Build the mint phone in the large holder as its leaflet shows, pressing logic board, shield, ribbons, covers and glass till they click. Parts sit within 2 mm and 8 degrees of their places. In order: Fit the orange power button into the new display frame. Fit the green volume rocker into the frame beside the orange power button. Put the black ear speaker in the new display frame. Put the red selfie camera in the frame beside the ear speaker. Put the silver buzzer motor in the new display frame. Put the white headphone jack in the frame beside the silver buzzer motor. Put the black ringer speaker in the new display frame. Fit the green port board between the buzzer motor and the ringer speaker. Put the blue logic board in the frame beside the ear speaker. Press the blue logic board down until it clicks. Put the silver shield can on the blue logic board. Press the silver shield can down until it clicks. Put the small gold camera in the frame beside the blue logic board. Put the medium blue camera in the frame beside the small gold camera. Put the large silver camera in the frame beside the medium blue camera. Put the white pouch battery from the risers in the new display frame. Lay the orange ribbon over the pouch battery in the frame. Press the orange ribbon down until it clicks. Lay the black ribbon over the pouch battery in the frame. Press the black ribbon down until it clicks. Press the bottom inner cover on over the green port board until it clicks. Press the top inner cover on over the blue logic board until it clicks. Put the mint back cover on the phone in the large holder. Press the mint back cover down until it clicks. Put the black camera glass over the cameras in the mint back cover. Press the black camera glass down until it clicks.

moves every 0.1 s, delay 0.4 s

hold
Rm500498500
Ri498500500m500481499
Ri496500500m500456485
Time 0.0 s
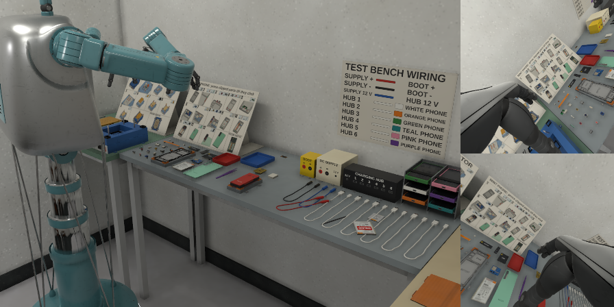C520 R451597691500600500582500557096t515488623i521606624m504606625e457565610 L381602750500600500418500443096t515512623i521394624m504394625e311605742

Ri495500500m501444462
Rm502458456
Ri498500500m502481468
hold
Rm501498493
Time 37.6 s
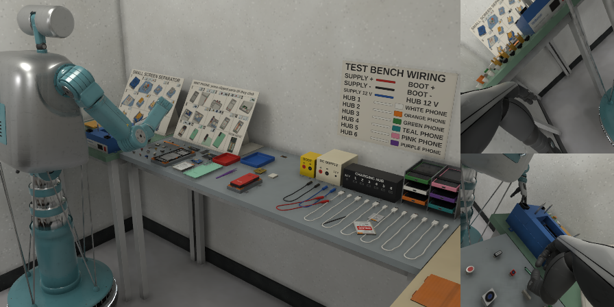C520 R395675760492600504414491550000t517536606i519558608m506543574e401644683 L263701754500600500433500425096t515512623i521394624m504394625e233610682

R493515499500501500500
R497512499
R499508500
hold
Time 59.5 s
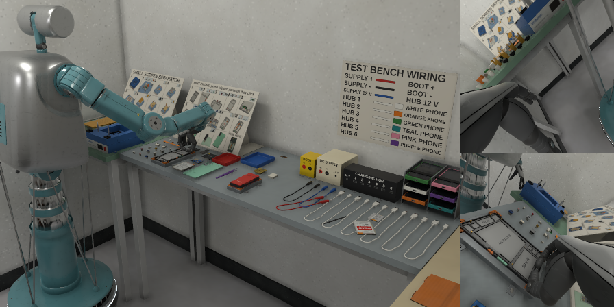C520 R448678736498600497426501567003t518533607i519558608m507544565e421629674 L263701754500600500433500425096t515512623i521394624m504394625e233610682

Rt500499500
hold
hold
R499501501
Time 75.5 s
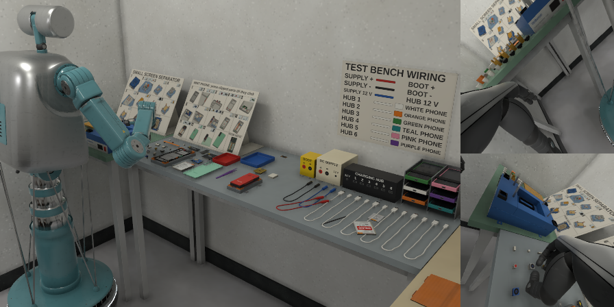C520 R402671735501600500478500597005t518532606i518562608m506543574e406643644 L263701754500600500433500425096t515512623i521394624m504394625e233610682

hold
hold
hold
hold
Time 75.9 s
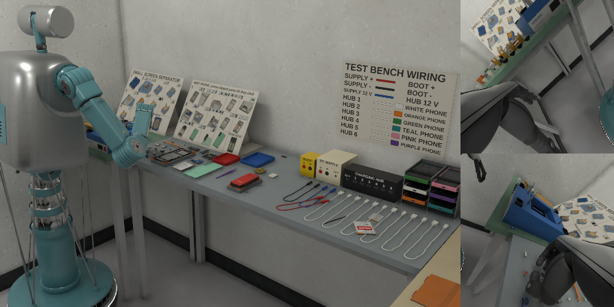C520 R398673735500600500469500595005t518532606i518562608m506543574e406643644 L263701754500600500433500425096t515512623i521394624m504394625e233610682

R497507499500499500500
R495514498
R496515498
R498512499
R499508500
R500505500
R500503500
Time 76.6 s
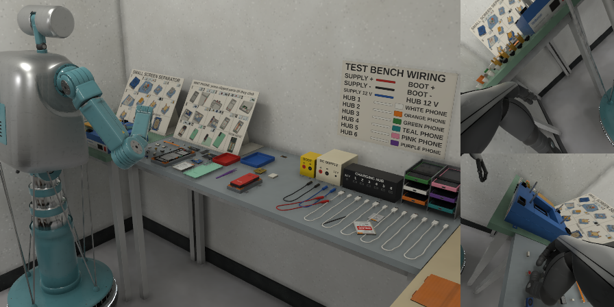C520 R397676735500600500468500595005t518532606i518562608m506543574e405644643 L263701754500600500433500425096t515512623i521394624m504394625e233610682

hold
hold
hold
Rt500504500i501495500
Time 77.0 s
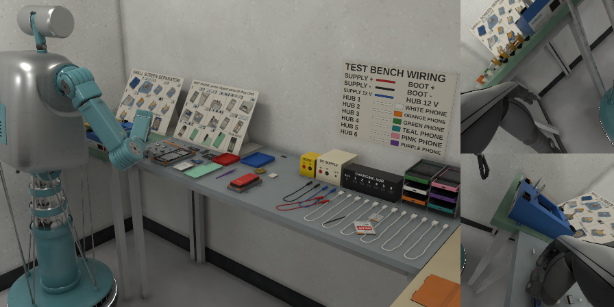C520 R396680734500600500468500595005t518532606i518562608m506543574e403644642 L263701754500600500433500425096t515512623i521394624m504394625e233610682

hold
Ri501495500
Rt500502500i500495500
Ri500495500
Rt500499500i500498500
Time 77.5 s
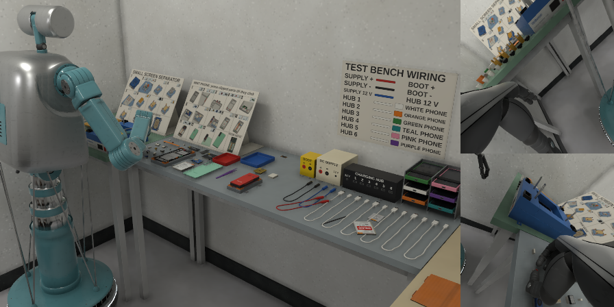C520 R396680734500600500468500595002t518534606i518560608m506543574e403644642 L263701754500600500433500425096t515512623i521394624m504394625e233610682

Ri500499498m500500499
Rt501502498i501498497m500500497
hold
Rt500504498i500497499m500500497
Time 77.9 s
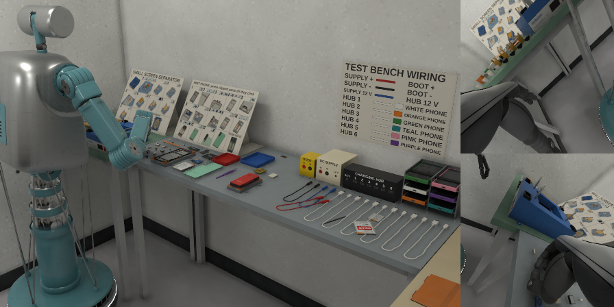C520 R396680734500600500468500595000t518536606i519555609m506543574e403644642 L263701754500600500433500425096t515512623i521394624m504394625e233610682

Rm500500497
Rm500500497
Rm500500497
R500498500m500500497
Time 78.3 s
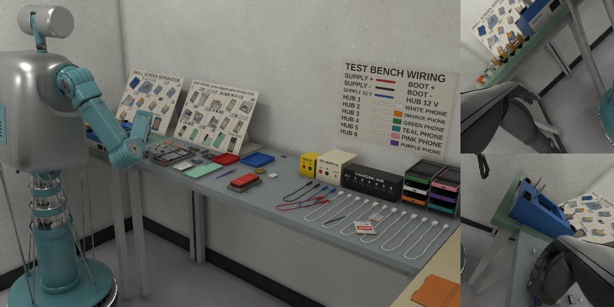C520 R396680734500600500468500595000t518535606i519555607m507543572e403644642 L263701754500600500433500425096t515512623i521394624m504394625e233610682

R500495500
R501491500m500500497
R501487500
R500486500
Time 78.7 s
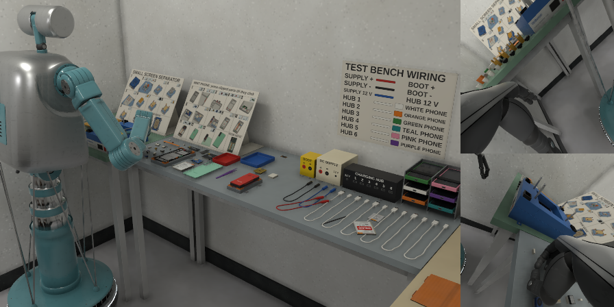C520 R396680734500600500468500595000t518535606i519555608m507543568e403644642 L263701754500600500433500425096t515512623i521394624m504394625e233610682

R500488500
R500493500m500501500
hold
hold
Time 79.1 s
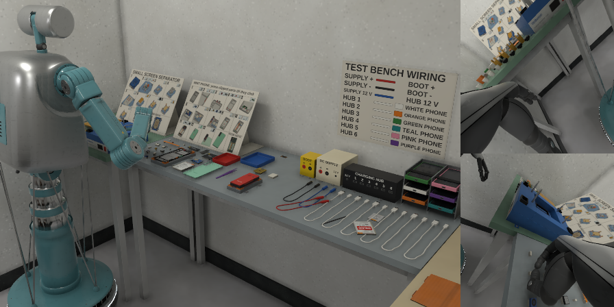C520 R396676734500600500468500595000t518535606i519555608m507543565e404644643 L263701754500600500433500425096t515512623i521394624m504394625e233610682

hold
R505496496500498500500
R511493491500495500500
R521494482500490500500
R529497475499485500500
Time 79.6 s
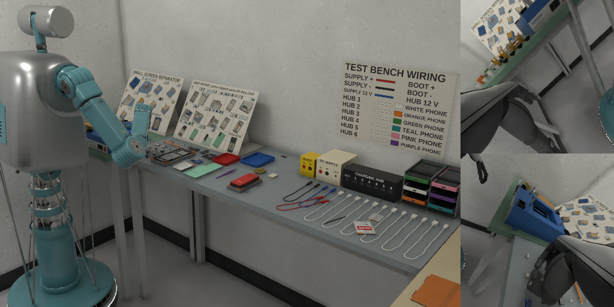C520 R396673734500600500468500595000t518536606i519555608m507544565e405643643 L263701754500600500433500425096t515512623i521394624m504394625e233610682

R533499472499483500500
R533499472500483500500
R533500472500484500500
R532501472500484500500
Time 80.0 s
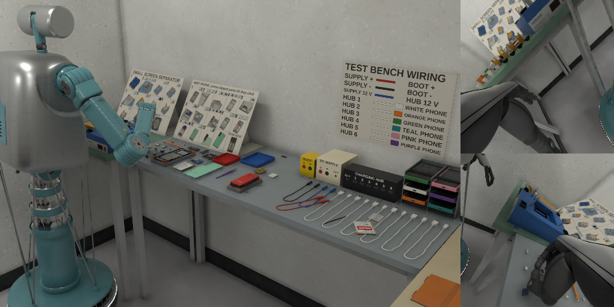C520 R401671730500600500461500592000t518536606i519555608m507544565e409639640 L263701754500600500433500425096t515512623i521394624m504394625e233610682

R531504473500484500500
R528507476499486500500
R518510486499491500500
R507512495
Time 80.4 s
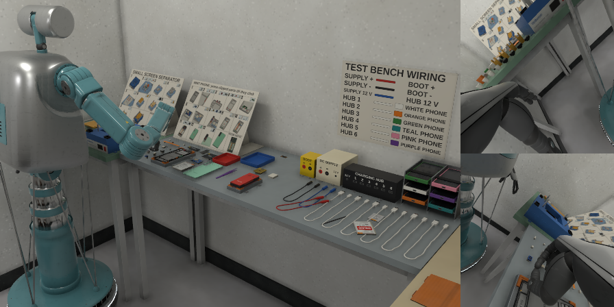C520 R415671718500600500440500580000t518536606i519555608m507544565e416629633 L263701754500600500433500425096t515512623i521394624m504394625e233610682

R500508499
R499503499
hold
hold
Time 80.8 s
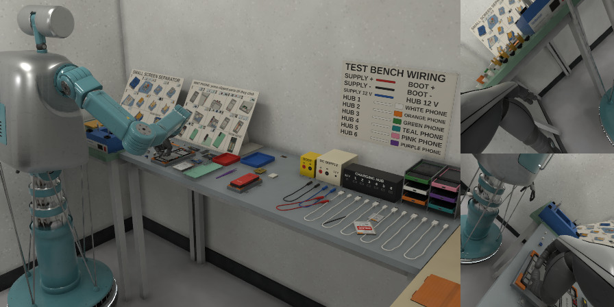C520 R426673709500600500426500567000t518536606i519555608m507544565e418625631 L263701754500600500433500425096t515512623i521394624m504394625e233610682

hold
hold
hold
hold
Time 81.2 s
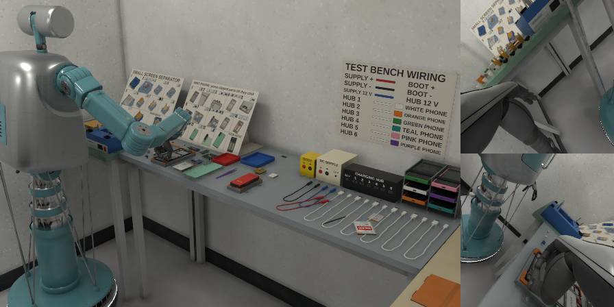C520 R426675709500600500425500567000t518536606i519555608m507544565e418626631 L263701754500600500433500425096t515512623i521394624m504394625e233610682

R501502501
R502504501
R501504500
R500504500
R500504501
R500503502
R499501500
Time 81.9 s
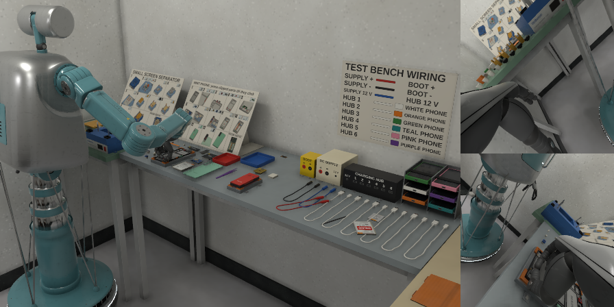C520 R427676709500600500425500567000t518536606i519555608m507544565e418626632 L263701754500600500433500425096t515512623i521394624m504394625e233610682

R498500498500501500500
R499500498
R501501498
R502501499
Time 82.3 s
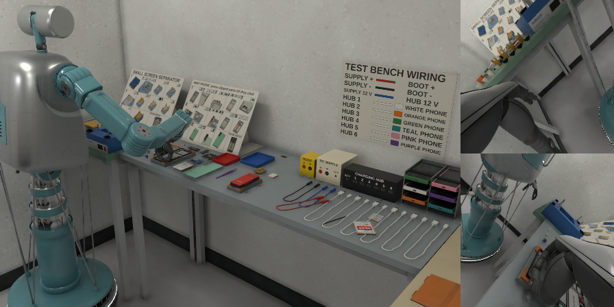C520 R427678709500600500425500567000t518536606i519555608m507544565e417627632 L263701754500600500433500425096t515512623i521394624m504394625e233610682

R501500501
hold
R499501502
R499501501
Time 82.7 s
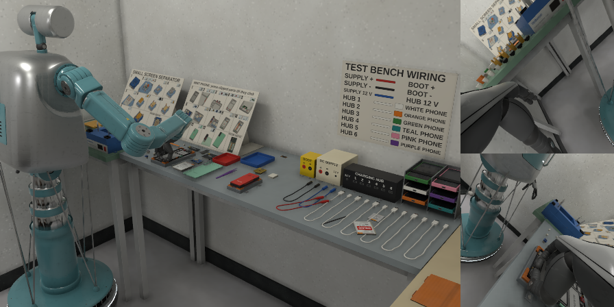C520 R427678708500600500426500567000t517536606i519555608m507544565e417627631 L263701754500600500433500425096t515512623i521394624m504394625e233610682

R499500499
hold
hold
R501501500
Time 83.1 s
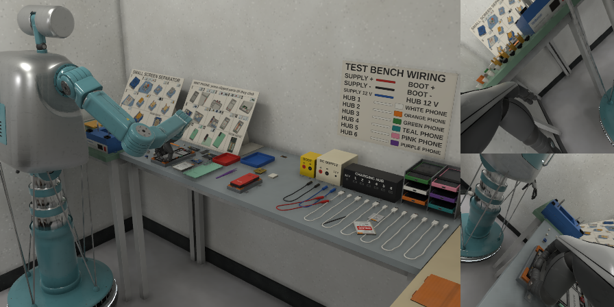C520 R427678709500600500426500567000t517536606i519555608m507544565e417627632 L263701754500600500433500425096t515512623i521394624m504394625e233610682

hold
hold
R500500500
hold
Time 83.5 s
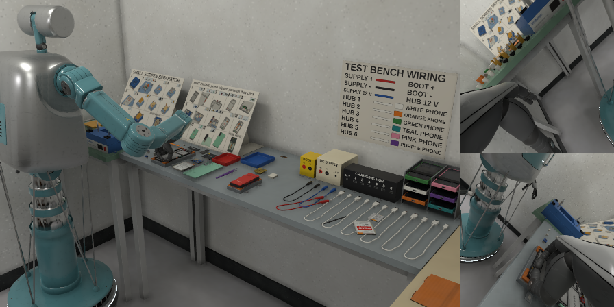C520 R426678709500600500426500567000t517536606i519555608m507544565e417627631 L263701754500600500433500425096t515512623i521394624m504394625e233610682

Rt500502499i500498499
Rt500501500i500499500
Rt500499500i500501500
Rt500498500i500502500
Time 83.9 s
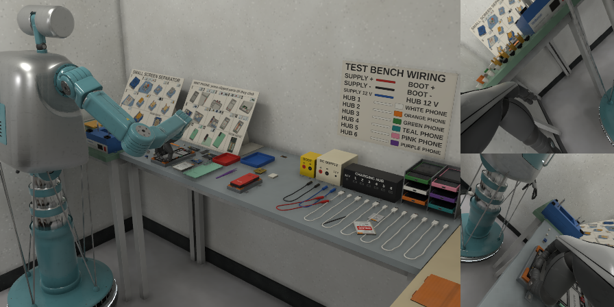C520 R427678709500600500426500567000t517536606i519555608m507544565e417627632 L263701754500600500433500425096t515512623i521394624m504394625e233610682

hold
Rt500499500
Rt500501500
hold
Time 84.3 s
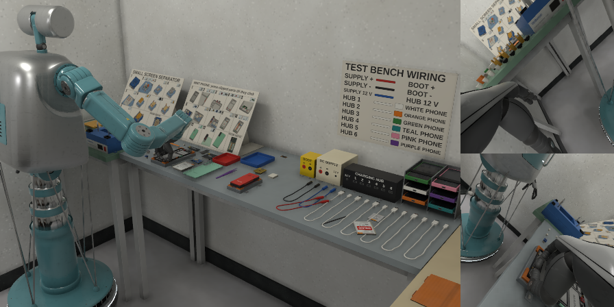C520 R427678709500600500426500567000t517535606i519555608m507544565e417627631 L263701754500600500433500425096t515512623i521394624m504394625e233610682

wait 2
R499500501
hold
R499500501i499502500m500500501
Rm500500502
R500500500
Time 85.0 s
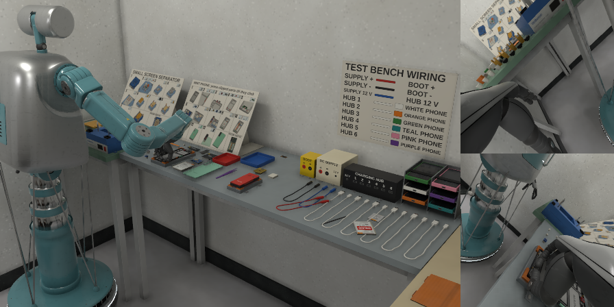C520 R427678709500600500426500567000t517535606i519557608m507544565e417627631 L263701754500600500433500425096t515512623i521394624m504394625e233610682

R501499499i500501500
R501496499
R501492499m500500502
R500487500m500499505
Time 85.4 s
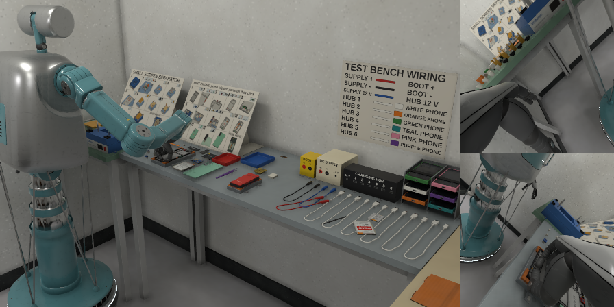C520 R426678709500600500426500567001t517535606i518558608m507544566e417627632 L263701754500600500433500425096t515512623i521394624m504394625e233610682

R500484500t500500501m500500505
R500487500m500500502
R500491500m500500502
Rm499500502
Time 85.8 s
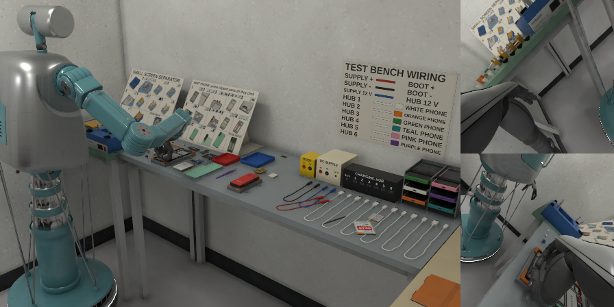C520 R427675709500600500426500567001t517535606i518559608m507544568e418626631 L263701754500600500433500425096t515512623i521394624m504394625e233610682

hold
Rm500500502
hold
Rt500497500i499503500m500500501
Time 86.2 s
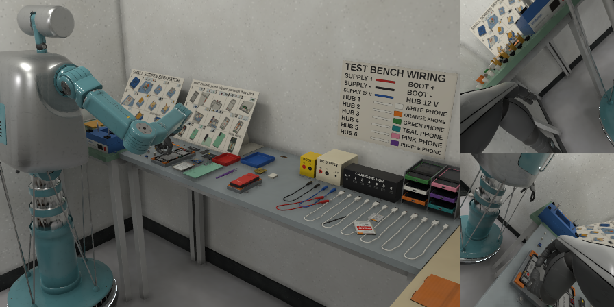C520 R426671709500600500426500567001t517535607i518559608m507544571e419624631 L263701754500600500433500425096t515512623i521394624m504394625e233610682

R499500503500505500500t500496500i499504500
R497500506500511500500e495504497
R494500510500519500500
R493500515501526500500
R492500517500531500500
R491500518500533500500
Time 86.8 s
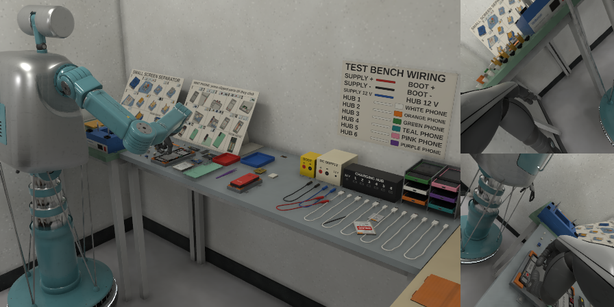C520 R426670709500600500428500569004t517533607i518562608m506543574e419624631 L263701754500600500433500425096t515512623i521394624m504394625e233610682

R490500519501534500500e485515499
R489500519501534500500e482522505
R490500519500534500500
R491500519500535499500
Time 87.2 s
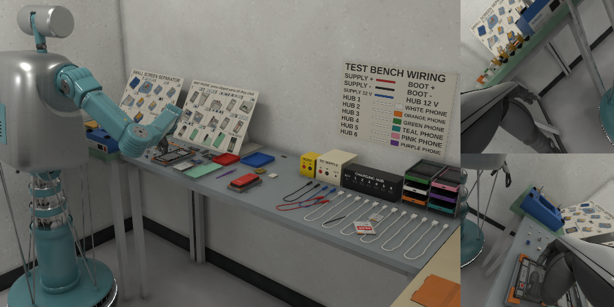C520 R424670715500600499456501590007t517531607i518563608m506543574e415627628 L263701754500600500433500425096t515512623i521394624m504394625e233610682

R491500519500535499500
R491499519501534499500
R491501518500531500500
R492503515500527500500
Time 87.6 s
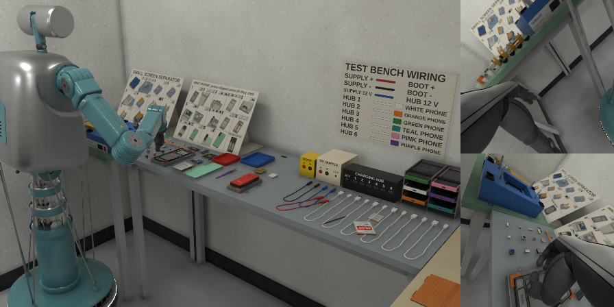C520 R419671723499600499504501600007t517531607i518563608m506543574e408635630 L263701754500600500433500425096t515512623i521394624m504394625e233610682

R495505510500519499500
R497505505500510499500
R499504502500504500500
hold
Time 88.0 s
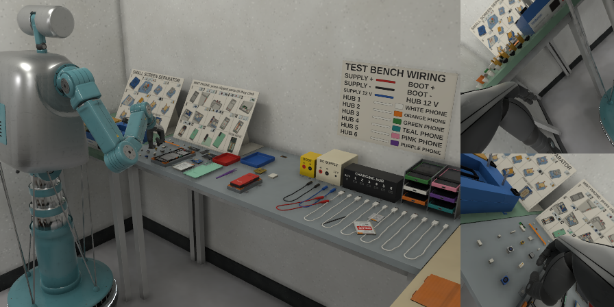C520 R415671731500600500551500586007t517531607i518563608m506543574e398647642 L263701754500600500433500425096t515512623i521394624m504394625e233610682

hold
hold
hold
hold
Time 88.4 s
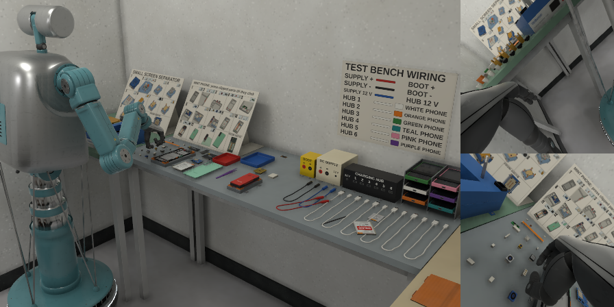C520 R414672734500600500566500575007t517531607i518563608m506543574e393651648 L263701754500600500433500425096t515512623i521394624m504394625e233610682

hold
R498507503499499500500
R495514505
R496515504500499500500
R498512502
R499509500
R500506500
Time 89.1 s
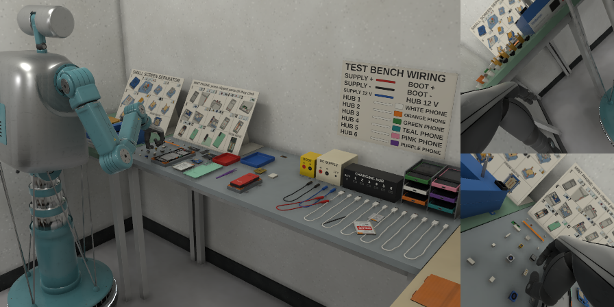C520 R414674734500600500566500575007t517531607i518563608m506543574e392651648 L263701754500600500433500425096t515512623i521394624m504394625e233610682

hold
hold
hold
Rt500505500i500495500
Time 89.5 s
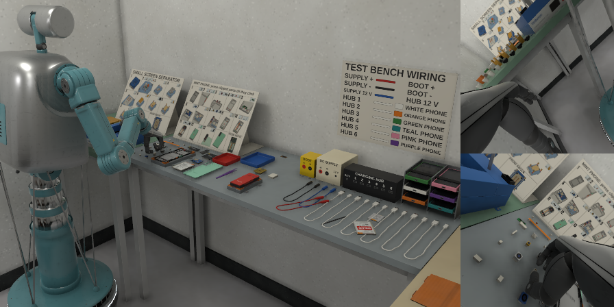C520 R412679735500600500565501576007t517531607i518563608m506543574e390652647 L263701754500600500433500425096t515512623i521394624m504394625e233610682

R500500500
Ri500495500
Ri501495500
Rt500497499i500499499
Rt501500498i501497498m500500498
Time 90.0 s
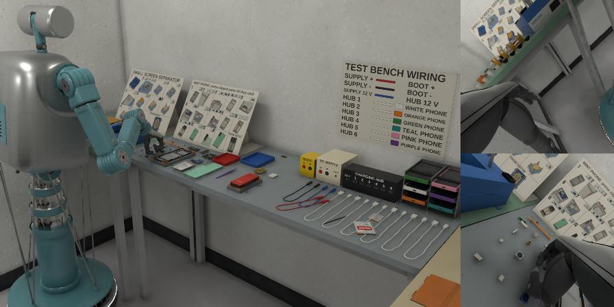C520 R413680735500600500565500576004t517533607i518561608m506543574e390652647 L263701754500600500433500425096t515512623i521394624m504394625e233610682

Rt501501498m500500497
Rt501503499i501496499m500500497
Rt500503499m500500497
Rm500500497
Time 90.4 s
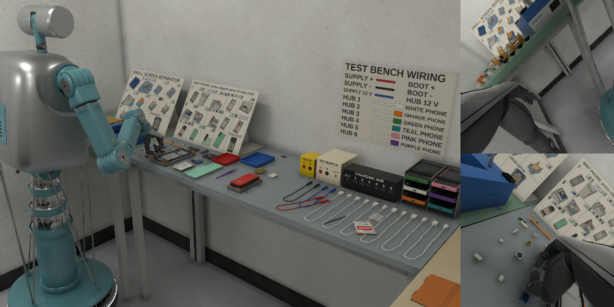C520 R413680735500600500565500576002t517534607i518558608m506543574e390652647 L263701754500600500433500425096t515512623i521394624m504394625e233610682

Rt500504498i500496498m500500497
R500498500m500500497
R500495500m500500497
R500491500
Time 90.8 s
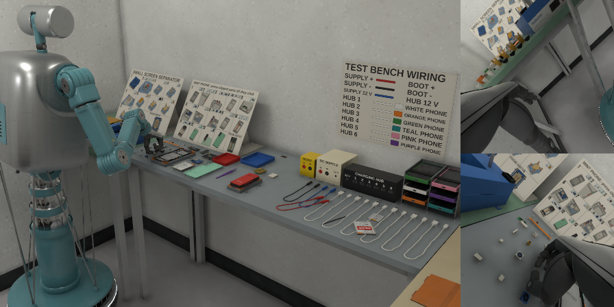C520 R413680735500600500565500576002t518534606i519557608m506543571e390652647 L263701754500600500433500425096t515512623i521394624m504394625e233610682

R500487500m500501498
R500487500
R500489500
R500492500
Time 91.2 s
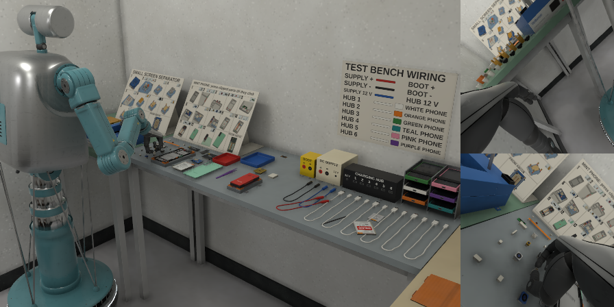C520 R413678735500600500565500576002t518534606i518557608m506544566e391652647 L263701754500600500433500425096t515512623i521394624m504394625e233610682

hold
hold
hold
R503497494
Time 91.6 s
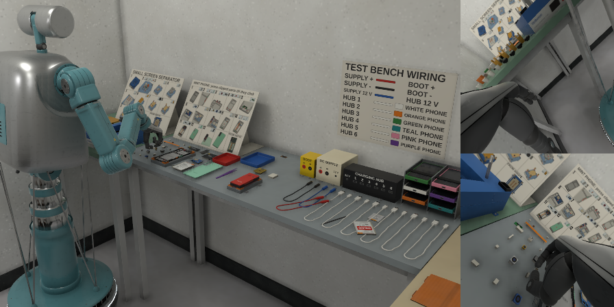C520 R413673735500600500565500576002t518534606i518557608m506545565e392652649 L263701754500600500433500425096t515512623i521394624m504394625e233610682

R508495487
R514495476
R520497466500501500500
R524499459
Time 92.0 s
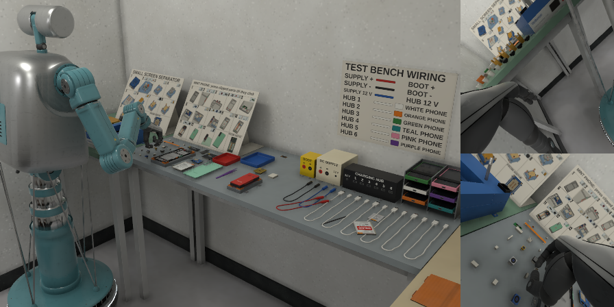C520 R413673735500600500565500576002t518534606i518557608m506545565e392652649 L263701754500600500433500425096t515512623i521394624m504394625e233610682

R526500457500501500500
R524503460
R520506466500501500500
R512510479
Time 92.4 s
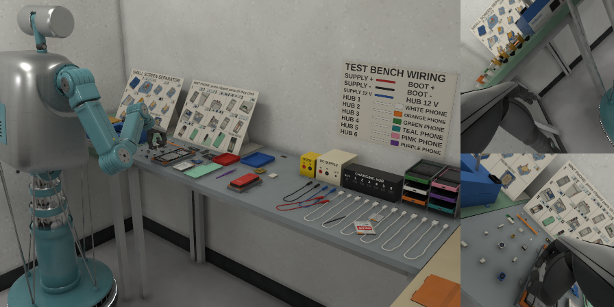C520 R419671723500600500566500575002t518534606i518557608m506545565e394649640 L263701754500600500433500425096t515512623i521394624m504394625e233610682

R504511492
R501508499
hold
hold
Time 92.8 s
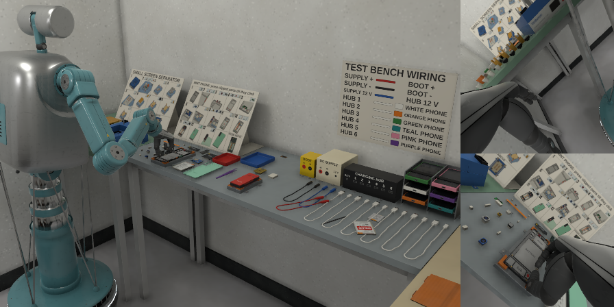C520 R429672708500600500567500574002t518534606i518557608m506545565e395640622 L263701754500600500433500425096t515512623i521394624m504394625e233610682

hold
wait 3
R499501500500501500500
R499503499
R499504499
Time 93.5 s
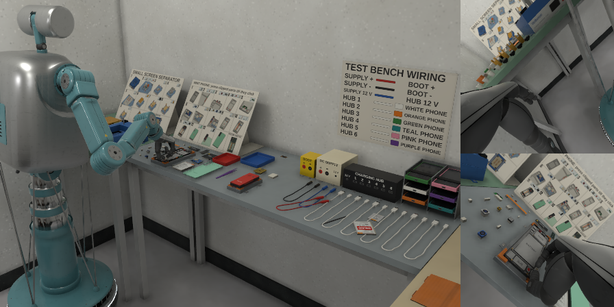C520 R429675707500600500567500574002t518534606i518557608m506545565e393639620 L263701754500600500433500425096t515512623i521394624m504394625e233610682

R500504500
R501504500
R502503500
R500502501
hold
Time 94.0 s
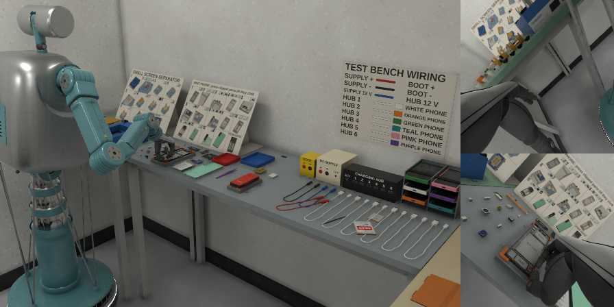C520 R429676707500600500568500574002t518534606i518557608m506545565e392640620 L263701754500600500433500425096t515512623i521394624m504394625e233610682

R498500500
R498500499
R499501498
R501501498
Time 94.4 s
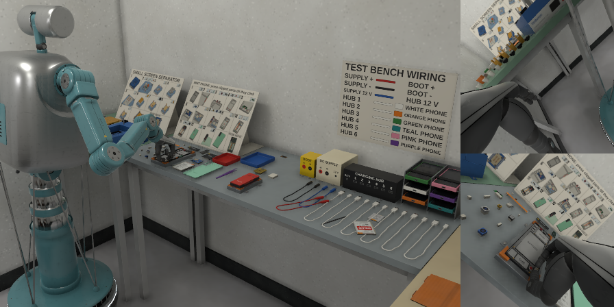C520 R429677707500600500568500574002t518534606i518557608m506545565e392640620 L263701754500600500433500425096t515512623i521394624m504394625e233610682

hold
R502500501
R501500502
hold
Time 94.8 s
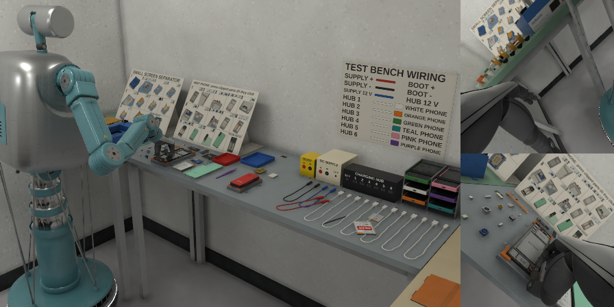C520 R429677707500600500568500574002t518534606i518557608m506545565e392640620 L263701754500600500433500425096t515512623i521394624m504394625e233610682

R499501500
hold
hold
Rt500503499
